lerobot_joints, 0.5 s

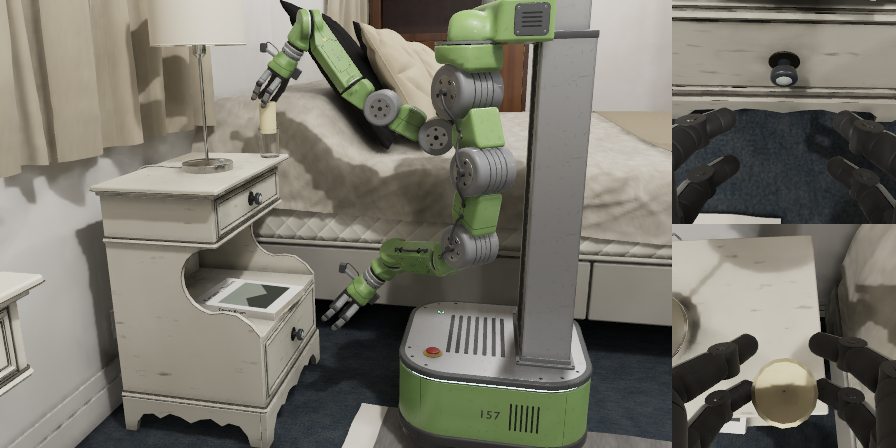R joints 1 32 72 40 127 139 -143, 680 -205 845, 59 -1 -81, -2 -100 0, 33, tips 18 -25 147, 18 25 146, -18 28 147, -18 -28 147. L joints -49 -21 20 77 123 61 -40, 425 0 272, 68 0 -73, -1 -100 0, 65, tips 19 40 146, 18 -40 146, -18 -40 147, -18 40 147. Torso joints 303. Camera 31 1533 968, 23 -94 -26, -97 -24 -2
{"right_j1.pos": 0.6, "right_j2.pos": 32.0, "right_j3.pos": 72.2, "right_j4.pos": 40.2, "right_j5.pos": 126.7, "right_j6.pos": 138.8, "right_j7.pos": -142.9, "right_grip.pos": 26, "right_thumb_x.pos": 18.4, "right_thumb_y.pos": -24.6, "right_thumb_z.pos": 146.7, "right_index_x.pos": 18.4, "right_index_y.pos": 24.8, "right_index_z.pos": 146.5, "right_middle_x.pos": -18.4, "right_middle_y.pos": 28.4, "right_middle_z.pos": 146.9, "right_ring_x.pos": -18.4, "right_ring_y.pos": -28.4, "right_ring_z.pos": 147.0, "left_j1.pos": -48.6, "left_j2.pos": -20.6, "left_j3.pos": 19.6, "left_j4.pos": 77.3, "left_j5.pos": 123.3, "left_j6.pos": 60.8, "left_j7.pos": -39.7, "left_grip.pos": 51, "left_thumb_x.pos": 18.6, "left_thumb_y.pos": 40.4, "left_thumb_z.pos": 146.2, "left_index_x.pos": 18.4, "left_index_y.pos": -40.3, "left_index_z.pos": 146.3, "left_middle_x.pos": -18.4, "left_middle_y.pos": -40.0, "left_middle_z.pos": 146.5, "left_ring_x.pos": -18.4, "left_ring_y.pos": 40.1, "left_ring_z.pos": 146.5, "t1.pos": 303.5}

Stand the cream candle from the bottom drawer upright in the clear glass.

{"right_j1.pos": 0.6, "right_j2.pos": 23.9, "right_j3.pos": 70.3, "right_j4.pos": 47.5, "right_j5.pos": 130.1, "right_j6.pos": 133.9, "right_j7.pos": -139.4, "right_grip.pos": 27, "right_thumb_x.pos": 18.4, "right_thumb_y.pos": -24.8, "right_thumb_z.pos": 146.8, "right_index_x.pos": 18.4, "right_index_y.pos": 25.0, "right_index_z.pos": 146.8, "right_middle_x.pos": -18.4, "right_middle_y.pos": -10.5, "right_middle_z.pos": 130.0, "right_ring_x.pos": -18.4, "right_ring_y.pos": 10.5, "right_ring_z.pos": 130.0, "left_j1.pos": -48.6, "left_j2.pos": -20.5, "left_j3.pos": 19.6, "left_j4.pos": 77.2, "left_j5.pos": 123.3, "left_j6.pos": 60.9, "left_j7.pos": -39.7, "left_grip.pos": 52, "left_thumb_x.pos": 18.6, "left_thumb_y.pos": 40.6, "left_thumb_z.pos": 146.2, "left_index_x.pos": 18.4, "left_index_y.pos": -40.9, "left_index_z.pos": 146.3, "left_middle_x.pos": -18.4, "left_middle_y.pos": -40.4, "left_middle_z.pos": 146.6, "left_ring_x.pos": -18.4, "left_ring_y.pos": 40.4, "left_ring_z.pos": 146.6, "t1.pos": 303.6}
